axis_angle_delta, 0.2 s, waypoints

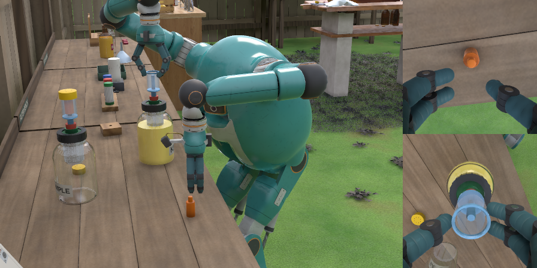R 390 10 298, 0 0 -100, -63 78 0, 35, tips 0 -27 145, 12 26 147, -12 26 146. L 512 402 93, 0 0 -100, -59 -80 0, 33, tips 0 26 145, 12 -25 146, -12 -25 147. Base. Camera 1230 1408 657, -56 -76 -33, -80 60 -2

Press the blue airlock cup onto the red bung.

right position: 0.0 0.0 0.0; gripper: 3.3; thumb: 0.0 0.1 0.0; index: 0.0 -0.1 0.0; middle: 0.0 -0.1 0.0
left position: 0.2 -0.2 -0.3; gripper: 2.7; thumb: 0.0 -0.3 0.1; index: 0.0 0.3 0.1; middle: 0.0 0.5 0.0
base: 0.0 0.0 0.0
